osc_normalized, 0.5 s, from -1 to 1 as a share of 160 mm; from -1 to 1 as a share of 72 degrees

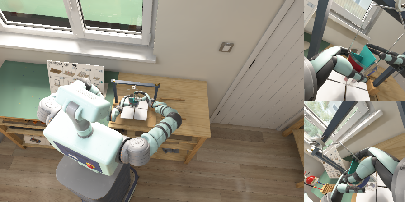R 491 -1 221, -39 91 -11, 91 37 -18, 60, tips 13 3 105, 20 76 105, 5 76 105. L 482 16 159, 63 -73 -25, -76 -65 0, 72, tips 13 1 106, 20 -85 104, 5 -83 104. Base. Camera -264 -364 1486, 51 16 -84, 41 -91 7

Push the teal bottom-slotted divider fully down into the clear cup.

[-0.027, 0.052, 0.008, 0.001, 0.001, 0.002, -0.49, 0.000, 0.000, 0.000, 0.000, 0.000, 0.000, 0.000, 0.000, 0.000, 0.008, -0.039, -0.002, -0.002, 0.002, -0.025, -0.43, 0.000, 0.000, 0.000, 0.000, 0.000, 0.000, 0.000, 0.000, 0.000, 0.000, 0.000, 0.000]
